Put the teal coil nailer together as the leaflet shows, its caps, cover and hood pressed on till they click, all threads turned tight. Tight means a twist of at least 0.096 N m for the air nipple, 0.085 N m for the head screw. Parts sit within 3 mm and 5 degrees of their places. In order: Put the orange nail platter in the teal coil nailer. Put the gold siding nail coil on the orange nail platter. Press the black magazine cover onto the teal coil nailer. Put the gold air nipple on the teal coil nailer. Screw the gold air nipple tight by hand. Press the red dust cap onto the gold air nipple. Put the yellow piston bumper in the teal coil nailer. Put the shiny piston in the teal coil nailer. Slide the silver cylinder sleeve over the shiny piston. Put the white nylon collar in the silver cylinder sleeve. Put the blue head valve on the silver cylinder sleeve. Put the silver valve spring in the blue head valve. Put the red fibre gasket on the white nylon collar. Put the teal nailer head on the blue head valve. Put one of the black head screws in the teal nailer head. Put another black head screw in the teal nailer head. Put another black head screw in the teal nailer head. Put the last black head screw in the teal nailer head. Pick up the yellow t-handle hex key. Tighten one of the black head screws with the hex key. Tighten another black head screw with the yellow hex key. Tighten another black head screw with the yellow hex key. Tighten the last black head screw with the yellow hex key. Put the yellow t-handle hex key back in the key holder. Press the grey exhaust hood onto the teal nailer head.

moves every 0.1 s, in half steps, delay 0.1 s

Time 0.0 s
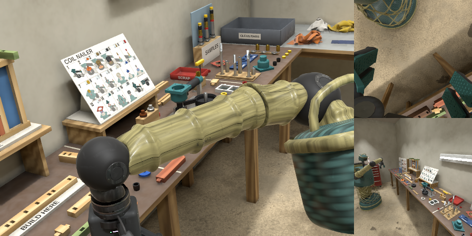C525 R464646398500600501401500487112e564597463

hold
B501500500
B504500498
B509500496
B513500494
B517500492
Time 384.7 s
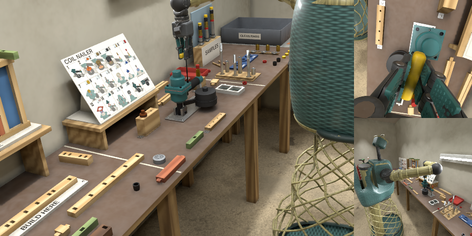C525 R496641716501600501425500566017e595576782

R500502500499606502500e506490499
R499502497501606503500
R499502497502604501500e503494499
R498502499502606501500
R500502500499606502500
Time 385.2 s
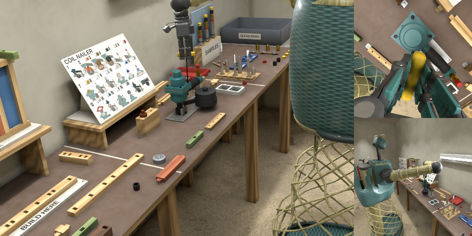C525 R496641716501600501513499599017e596573781

R500502500501604503500
R500502500502606501500e503492499
R498504499502606501500
R498504499500604500500
R498504499502606501500
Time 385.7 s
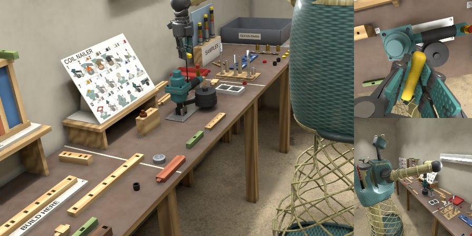C525 R496641716500600500590500544017e596570781

R498504499502606501500e501486496
R498504499500606500500
R497504501500604500500e499490497
R498504499500598500500
R498504499502562501500
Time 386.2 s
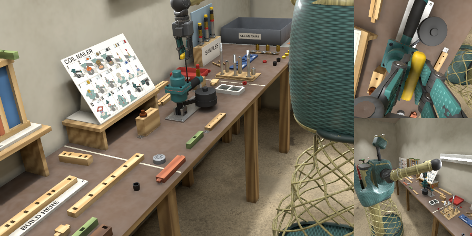C525 R496641716500600500587500451017e596566780

R498504499502522501500
hold
R497504501500500500500
R500502500
R500494500502496501500
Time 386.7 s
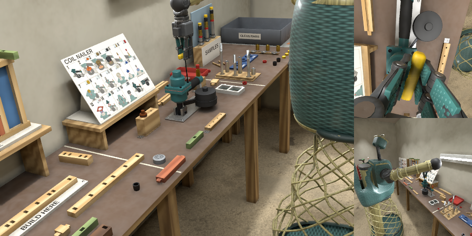C525 R496641716500600500576500435017e596564779

R500488500500484500500
R500488500500450500500
R501494498502416501500e501516506
R501498498500400500500
R500500500500396500500
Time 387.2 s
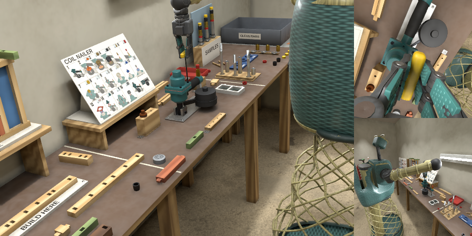C525 R496639716500600501597500474017e596565780

R500500500499396502500
R501500498499396502500e501520506
R501498498500396500500
R500500500500396500500
R498498499500396500500e499514504
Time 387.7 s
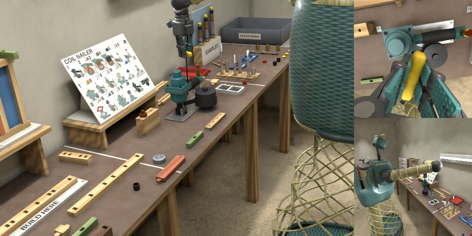C525 R496639716500600500576500565017e597570781

R498498499500396500500
R500500500500396500500
R500500500500394500500e499516504
R498498499499394502500
R498500499499396502500
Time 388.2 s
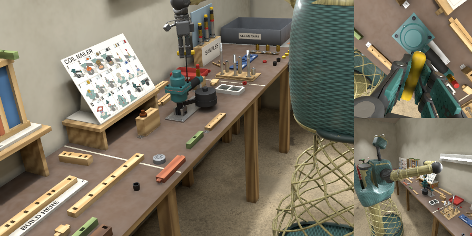C525 R496639716500600500489500599017e596573782

R499500497500396500500
R499500497500396500500e496516502
R499498497500396500500
R500500500500396500500
R500500500500396500500
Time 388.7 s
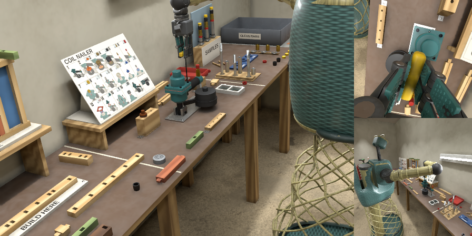C525 R496639716500600500412500547017e596577782

R499500497500396500500e498516503
R499498497501396503500
R501500498500396500500
R501498498500396500500
R499498497500396500500e499512502
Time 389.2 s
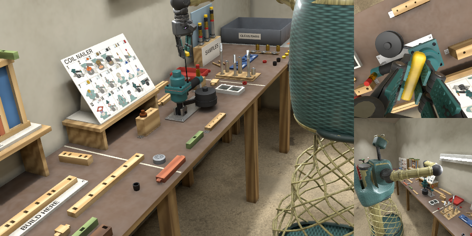C525 R496639716500600500411500454017e595579783

R499500497500396500500
R500500500500396500500
R500498500500396500500e501512503
R501500498500426500500
R501500498500468500500
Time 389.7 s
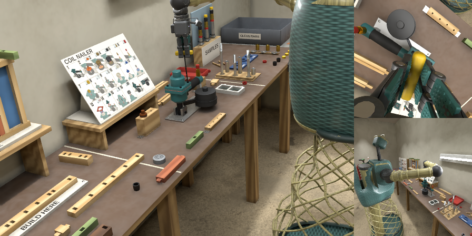C525 R496639716500600500485500401017e595582783

hold
hold
R501500498
R500502500
R500506500
R500510500500502500500
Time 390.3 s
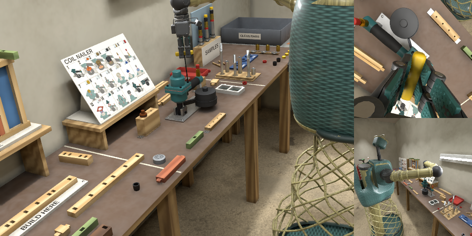C525 R496639716500600500492500400017e595583783

R501508498500514500500
R501504498502526501500
R499500497502532501500
R498502499500538500500
R498502499500562500500
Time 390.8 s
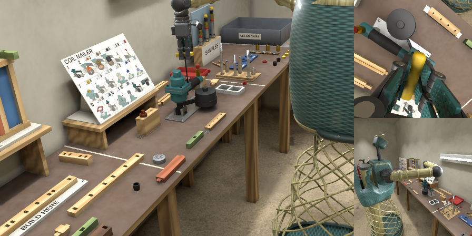C525 R496641716500600500476500403017e595583783

R498502499500588500500e500498500
R498502499500602500500
R498502499500606500500
R498502499500606500500
R498502499501604503500e504496501
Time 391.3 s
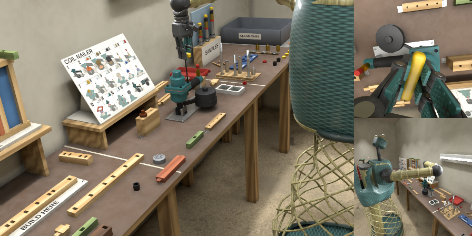C525 R496641716501600500415501448017e595580783

R498502499501604503500
R500502500499606502500
R500502500499606502500e503494499
R499502497502604501500
R499502497502604501500
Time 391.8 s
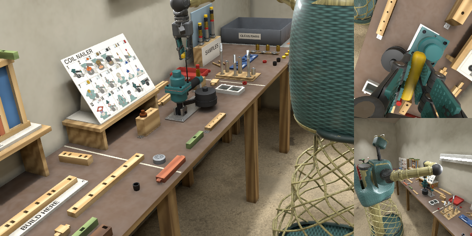C525 R496641716501600500409501542017e596578783

R498502499501606503500e504494501
R500502500499606502500
R500502500499604502500
R500502500501604503500
R499502497502606501500e501492498
